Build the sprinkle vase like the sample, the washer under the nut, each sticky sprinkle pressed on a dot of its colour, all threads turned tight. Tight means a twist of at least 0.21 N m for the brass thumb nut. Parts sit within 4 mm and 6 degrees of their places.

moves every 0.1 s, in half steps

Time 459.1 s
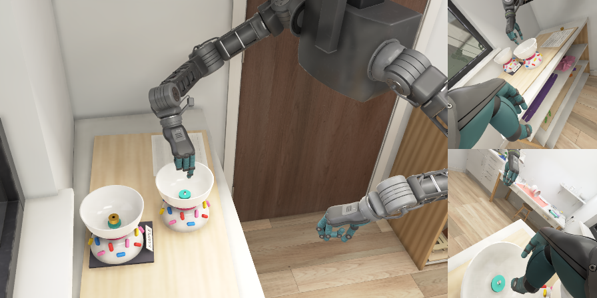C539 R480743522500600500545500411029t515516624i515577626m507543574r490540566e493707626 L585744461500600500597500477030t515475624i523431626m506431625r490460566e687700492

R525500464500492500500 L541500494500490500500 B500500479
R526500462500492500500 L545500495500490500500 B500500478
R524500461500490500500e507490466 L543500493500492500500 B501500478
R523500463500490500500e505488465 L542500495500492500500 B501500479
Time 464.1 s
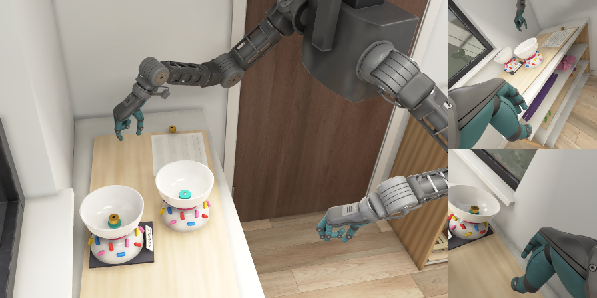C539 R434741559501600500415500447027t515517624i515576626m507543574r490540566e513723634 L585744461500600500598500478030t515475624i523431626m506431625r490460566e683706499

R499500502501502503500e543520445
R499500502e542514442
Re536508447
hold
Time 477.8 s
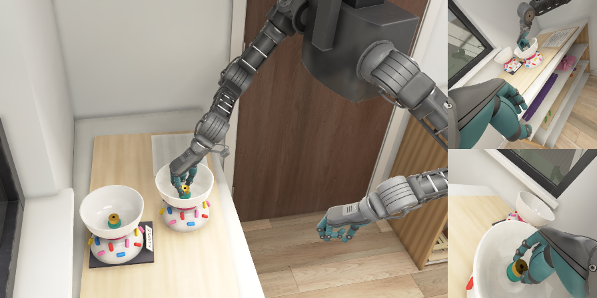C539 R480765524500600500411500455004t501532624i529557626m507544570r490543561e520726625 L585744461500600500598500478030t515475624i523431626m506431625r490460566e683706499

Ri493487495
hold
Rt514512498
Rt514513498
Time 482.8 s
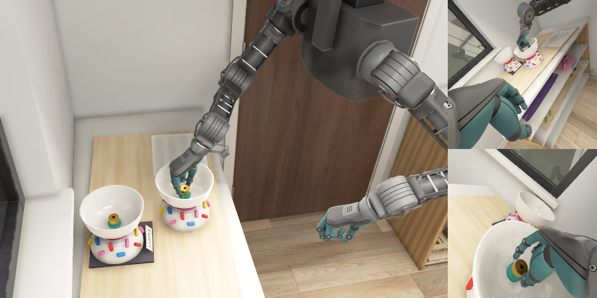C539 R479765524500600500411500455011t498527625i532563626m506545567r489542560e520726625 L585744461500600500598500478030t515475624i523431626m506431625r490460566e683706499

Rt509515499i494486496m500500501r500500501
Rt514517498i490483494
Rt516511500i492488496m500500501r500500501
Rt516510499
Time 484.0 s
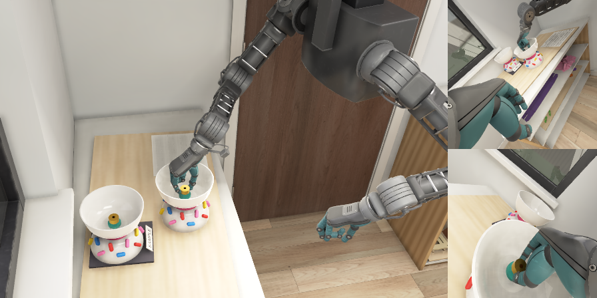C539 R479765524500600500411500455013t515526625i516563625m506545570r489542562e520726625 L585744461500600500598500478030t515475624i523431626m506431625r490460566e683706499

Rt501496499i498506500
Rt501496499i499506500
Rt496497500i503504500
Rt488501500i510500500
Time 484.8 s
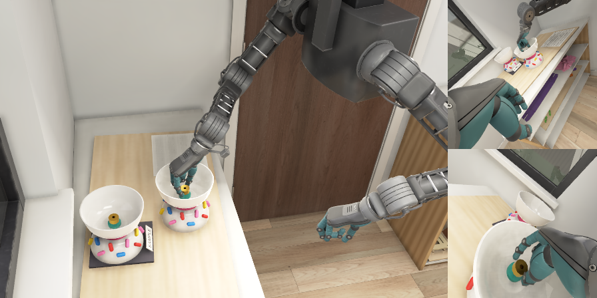C539 R480765524500600500411500455006t498531625i532560625m506545570r489542562e520726625 L585744461500600500598500478030t515475624i523431626m506431625r490460566e683706499

Rt513516499i491484496
Rt516511500i492487496
Rt515510499i493488495
Rt515511499
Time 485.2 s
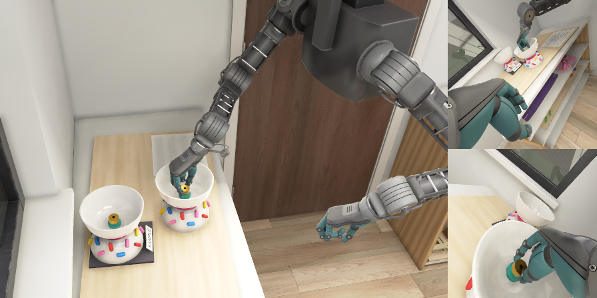C539 R479765524500600500411500455005t502531626i528558626m506545570r489542562e520726625 L585744461500600500598500478030t515475624i523431626m506431625r490460566e683706499

Rt515513497i493488494
Rt515514496i493487494
Rt515515495i492487494
Rt515517495
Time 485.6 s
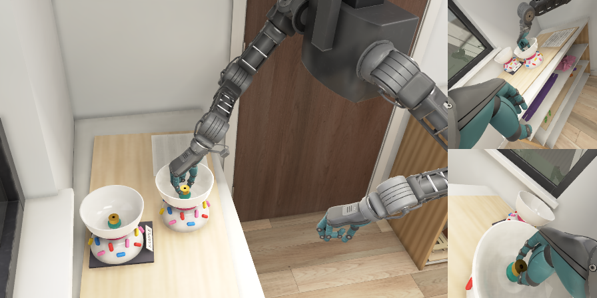C539 R479765524500600500411500455011t507527625i521562626m506545570r489542562e520726625 L585744461500600500598500478030t515475624i523431626m506431625r490460566e683706499

Rt514518494i495485494
Rt512520494
Rt505500499i497502500
Rt503498499i499504500
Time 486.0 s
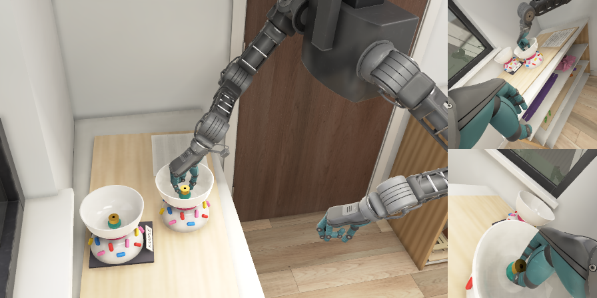C539 R479765524500600500411500455015t515524625i515565626m506545570r489542562e520726625 L585744461500600500598500478030t515475624i523431626m506431625r490460566e683706499

Rt502496499i499506500
Rt499497500i501504500
Rt491499500i507502500
Rt485504500i514497500
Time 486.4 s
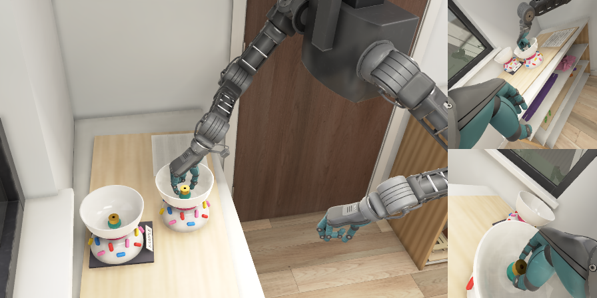C539 R480765524500600500411500455020t510522625i520569626m506545570r489542562e520726625 L585744461500600500598500478030t515475624i523431626m506431625r490460566e683706499

Rt483508500i515493500
Rt490509500i510491500
Rt500512500i500489498
Rt510516499i493485496
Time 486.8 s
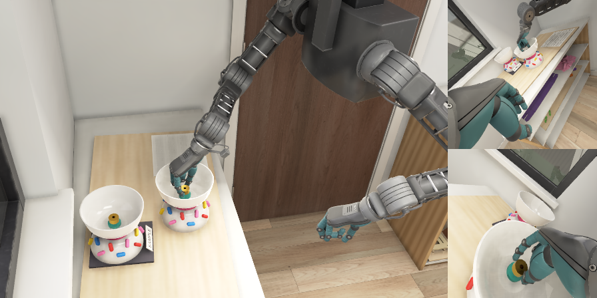C539 R480765524500600500411500455004t499532625i531558625m506545570r489542562e520726625 L585744461500600500598500478030t515475624i523431626m506431625r490460566e683706499

Rt514517498i491483494
Rt516511500i493488496
Rt515510499i492488495
Rt516511498
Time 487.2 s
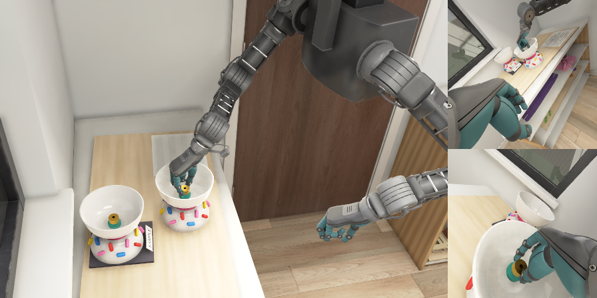C539 R479765524500600500411500455006t502531626i528559626m506545570r489542562e520726625 L585744461500600500598500478030t515475624i523431626m506431625r490460566e683706499

Rt515513497i492487494
Rt516515495
Rt516517495i494486494
Rt515518494i495485493
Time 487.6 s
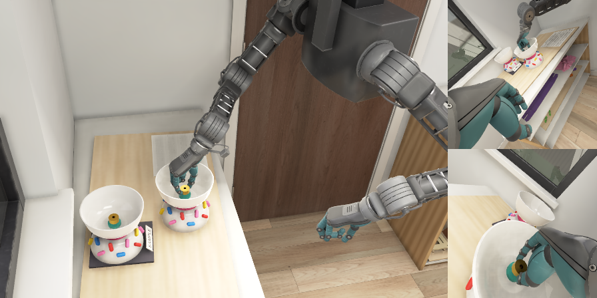C539 R479765524500600500411500455012t508526625i521562626m506545570r489542562e520726625 L585744461500600500598500478030t515475624i523431626m506431625r490460566e683706499

Rt513520494i496484494
Rt511521494
Rt504500499i497503500
Rt503496499i498506500
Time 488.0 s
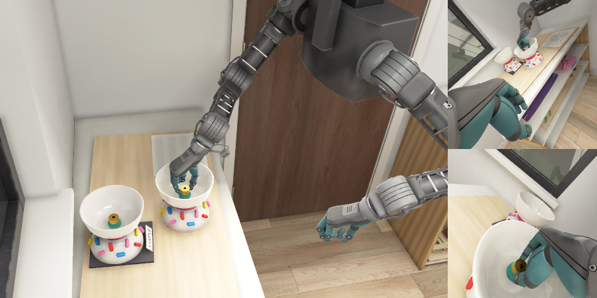C539 R479765524500600500411500455014t515525625i516564626m506545570r489542562e520726625 L585744461500600500598500478030t515475624i523431626m506431625r490460566e683706499

Rt500496500
Rt494498500i504503500
Rt487502500i511498500
Rt483507500i515494500
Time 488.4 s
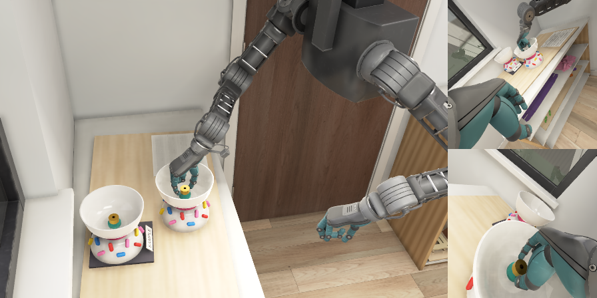C539 R480765524500600500411500455018t506523625i523568626m506545570r489542562e520726625 L585744461500600500598500478030t515475624i523431626m506431625r490460566e683706499

Rt486508500i513492500
Rt496510500i505491499
Rt508514499i496486497
Rt514517498i491483494
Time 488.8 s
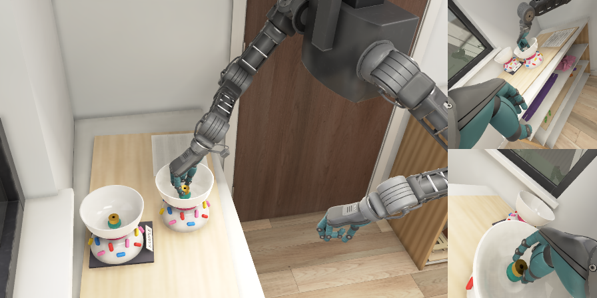C539 R480765524500600500411500455004t499532625i531558625m506545570r489542562e520726625 L585744461500600500598500478030t515475624i523431626m506431625r490460566e683706499

Rt516511499i492487495
hold
Rt515511499i492488495
Rt515513497i492487494
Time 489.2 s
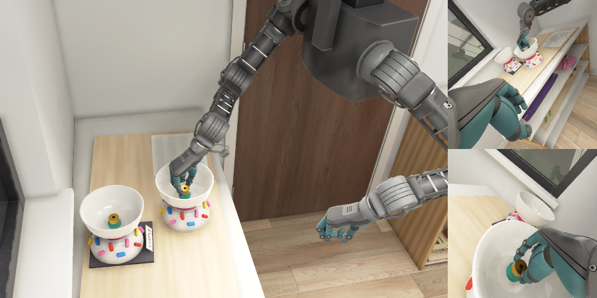C539 R479765524500600500411500455006t502531625i528558625m506545570r489542562e520726625 L585744461500600500598500478030t515475624i523431626m506431625r490460566e683706499

Rt516514496i492487494
Rt516516495i493486494
Rt516518495i494485494
Rt514519494i496484494
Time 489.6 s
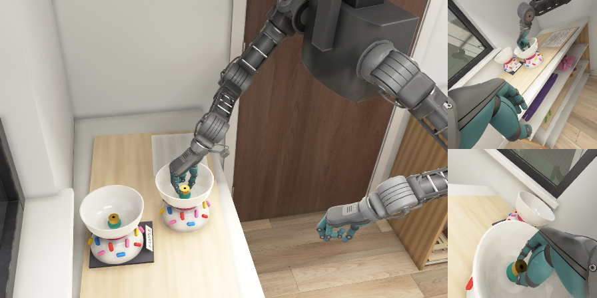C539 R479765524500600500411500455013t510526625i519563626m506545570r489542562e520726625 L585744461500600500598500478030t515475624i523431626m506431625r490460566e683706499

Ri498483494
Rt505501499i497502500
Rt502498500i497505500
Rt501496500i498506500
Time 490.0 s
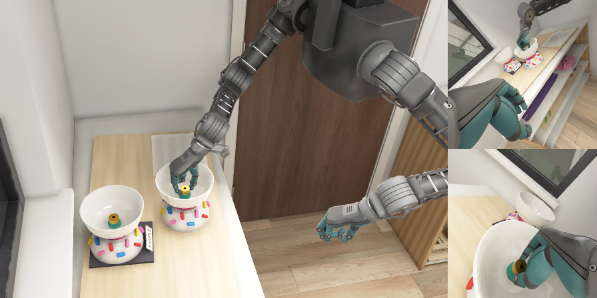C539 R480765524500600500411500455016t516524625i515566626m506545570r489542562e520726625 L585744461500600500598500478030t515475624i523431626m506431625r490460566e683706499

R500502500t497497500i501504500
Rt490500500i509500500
Rt484505500i515495500
Rt484509499i515492499
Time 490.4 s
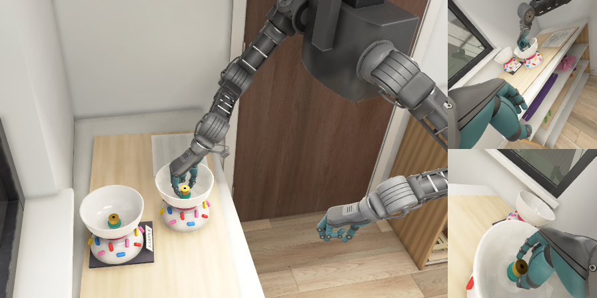C539 R480765524500600500411500455018t506523625i524568626m506545570r489542562e520726625 L585744461500600500598500478030t515475624i523431626m506431625r490460566e683706499

Rt492510499i508491499
Rt503512500i498489498
Rt512515499i492484496
Rt514516498i491484494
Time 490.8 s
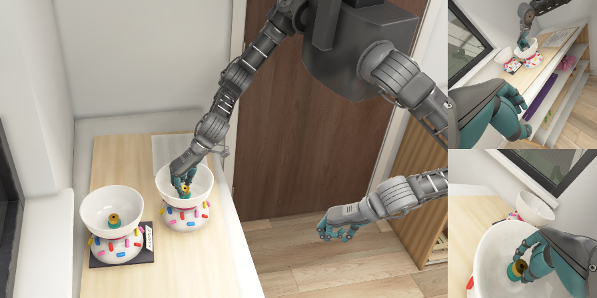C539 R480765524500600500411500455003t499533625i530558625m506545570r489542562e520726625 L585744461500600500598500478030t515475624i523431626m506431625r490460566e683706499

Rt516511499i493487495
Ri492488495
Rt516511498i492488494
Rt516513497i492487494
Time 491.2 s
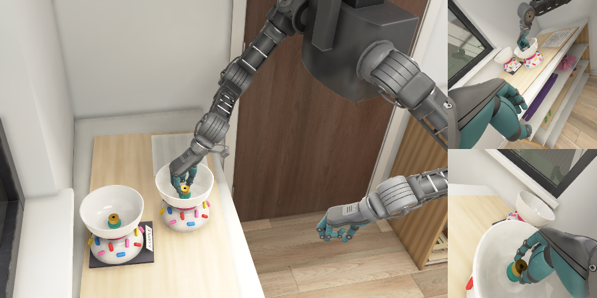C539 R479765524500600500411500455006t502530625i527559626m506545570r489542562e520726625 L585744461500600500598500478030t515475624i523431626m506431625r490460566e683706499

Rt516515495i493486493
Rt516517495i493486494
Rt515518494i494485494
hold
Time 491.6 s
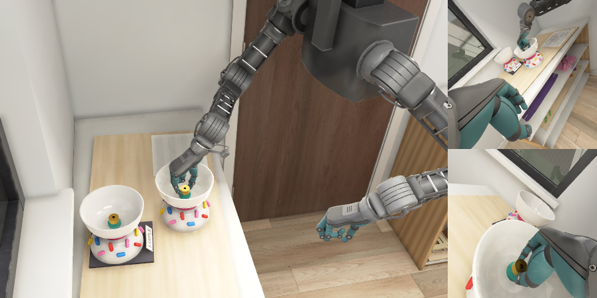C539 R479766524500600500411500455013t511526625i517563626m506545570r489542562e520726625 L585744461500600500598500478030t515475624i523431626m506431625r490460566e683706499

Rt511521494
Rt503499499i498503500
R502498497t502496499i498506500
Rt500496500i499505500
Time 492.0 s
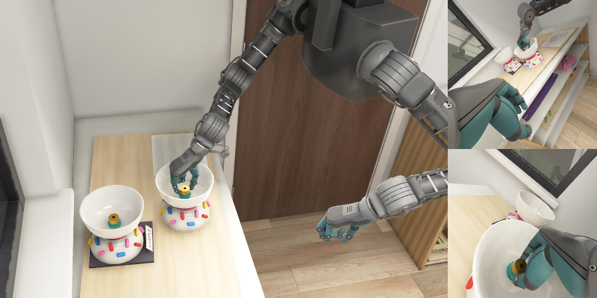C539 R480765524500600500411500455018t515523624i515568625m506545570r489542562e520726625 L585744461500600500598500478030t515475624i523431626m506431625r490460566e683706499

Rt494499500i506502500
Rt486503500i513498500
Rt483508500i516493500
Rt488509500i511492500
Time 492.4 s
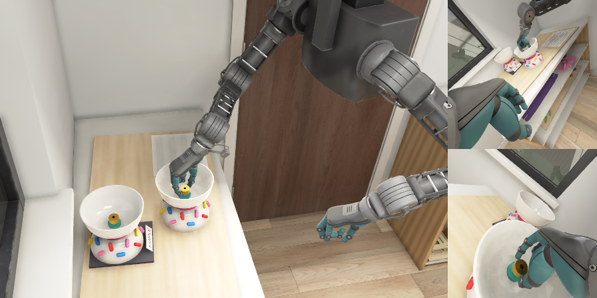C539 R480765524500600500411500455013t499526625i530565626m506545570r489542562e520726625 L585744461500600500598500478030t515475624i523431626m506431625r490460566e683706499

Rt498511500i502490499
Rt509515499i494486496
Rt514517498i491483494
Rt516511499i492487495
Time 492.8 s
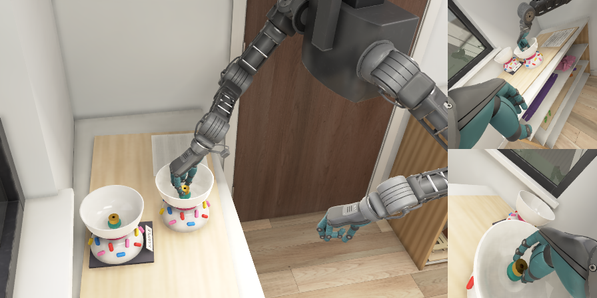C539 R480765524500600500411500455003t500533625i530558625m506545570r489542562e520726625 L585744461500600500598500478030t515475624i523431626m506431625r490460566e683706499

Rt516510499
Rt515511498
Rt514513497i493487494
Rt514515496i493486494
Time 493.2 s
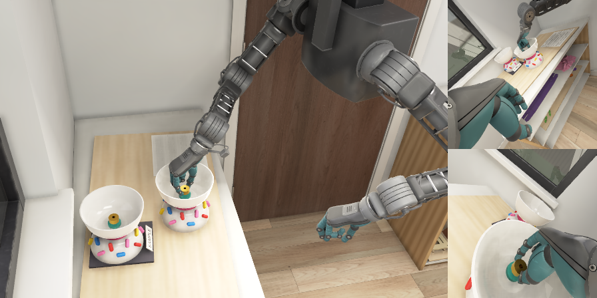C539 R479765524500600500411500455008t505529626i527560626m506545570r489542562e520726625 L585744461500600500598500478030t515475624i523431626m506431625r490460566e683706499

Rt514516495i493486494
Rt513518494i494485494
Rt512519494
Ri498483494
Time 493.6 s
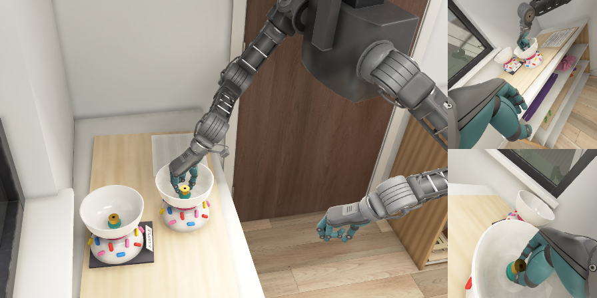C539 R479766524500600500411500455013t514526625i517563626m506545570r489542562e520726625 L585744461500600500598500478030t515475624i523431626m506431625r490460566e683706499

Rt502499499i497502500
Rt501496499i498506500
Rt500496499i499506500
Rt496497500i503504500
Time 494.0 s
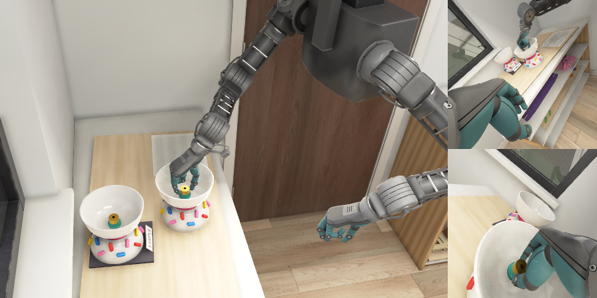C539 R480765523500600500411500455019t516522624i515568626m506545570r489542562e520726625 L585744461500600500598500478030t515475624i523431626m506431625r490460566e683706499

Rt488501500i510500500
Rt483506500i515495500
Rt485509500i515492500
Rt494510500i507491499
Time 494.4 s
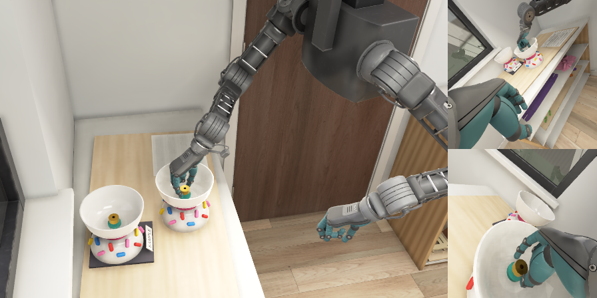C539 R480765524500600500411500455013t499526625i530565626m506545570r489542562e520726625 L585744461500600500598500478030t515475624i523431626m506431625r490460566e683706499

Rt505513500i497487498
Rt513517499i491483495
Rt516511500i492487496
hold
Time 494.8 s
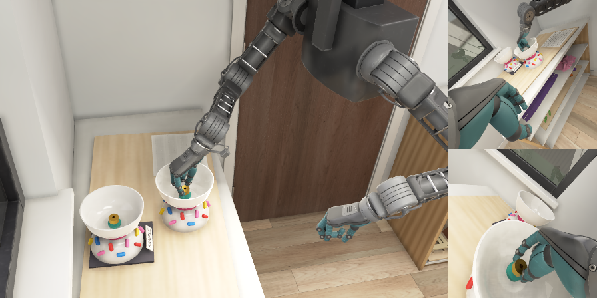C539 R479765524500600500411500455003t501532625i529557625m506545570r489542562e520726625 L585744461500600500598500478030t515475624i523431626m506431625r490460566e683706499

hold
Rt513511498
Rt513512498i493488495
hold
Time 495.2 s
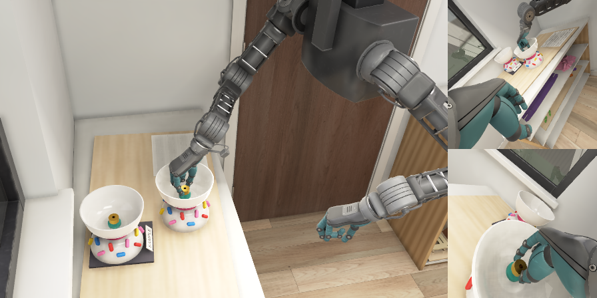C539 R479765524500600500411500455006t504530626i527559626m506545570r489542562e520726625 L585744461500600500598500478030t515475624i523431626m506431625r490460566e683706499

hold
Rt512514497
Rt512514497i495487494
Rt509518496i496485494
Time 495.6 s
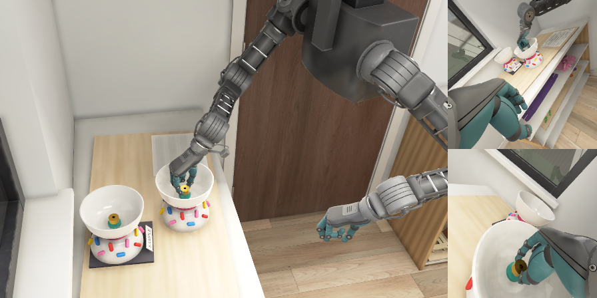C539 R479765524500600500411500455008t505529625i525560626m506545570r489542562e520726625 L585744461500600500598500478030t515475624i523431626m506431625r490460566e683706499

Rt505512498i498491496
Rt498502499i502500499
Rt495497499i503505500
Rt498496499i501506500
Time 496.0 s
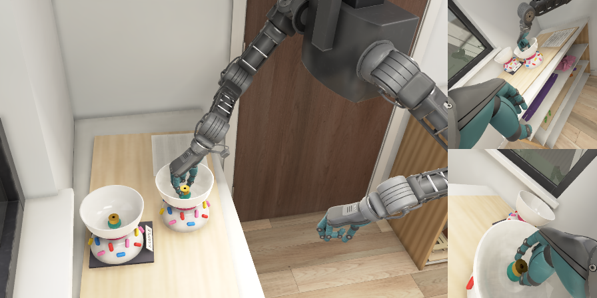C539 R480765524500600500411500455010t502528625i528562625m506545570r489542562e520726625 L585744461500600500598500478030t515475624i523431626m506431625r490460566e683706499

Rt504494500i496506500
Rt510495500i491505500
Rt512496500i489504500
Rt499501500i501500500
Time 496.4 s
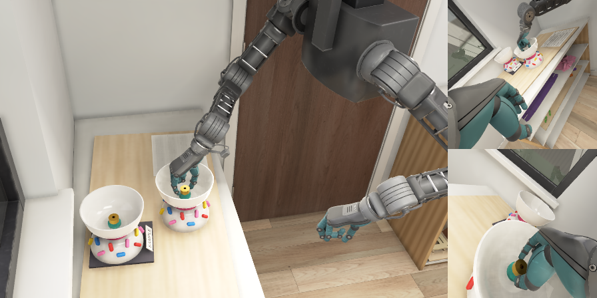C539 R480765524500600500411500455019t511522625i519569625m506545570r489542562e520726625 L585744461500600500598500478030t515475624i523431626m506431625r490460566e683706499

Rt502500500i498501500m500499503r500499502
Rt504500500i497502500m500499504r501498504
Rt506503500i494503500m500499504
Rt503507500i497497500
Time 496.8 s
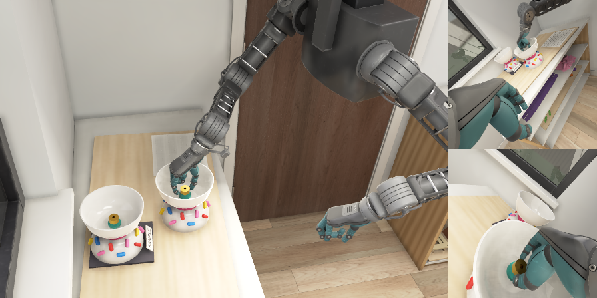C539 R480765524500600500411500455019t514523625i516571625m506543574r490540566e520726625 L585744461500600500598500478030t515475624i523431626m506431625r490460566e683706499

hold
Rt501501500i500495500
Rt501500499i500495500
Ri500495500
